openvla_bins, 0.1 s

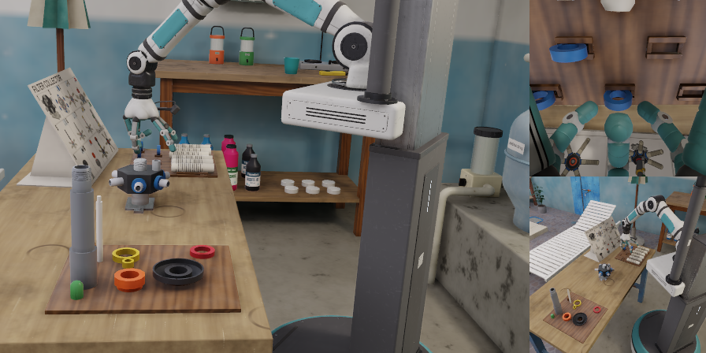R -370 -89 1877, -6 96 27, -73 14 -67, 98, tips 0 -119 127, 110 -36 130, 18 25 147, 13 -17 93, -29 -10 146. Base. Camera 482, 6 -96 -27

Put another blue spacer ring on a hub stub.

128 131 129 128 128 128 157 128 128 128 128 128 128 128 128 128 128 128 128 128 128 128 128 128 128
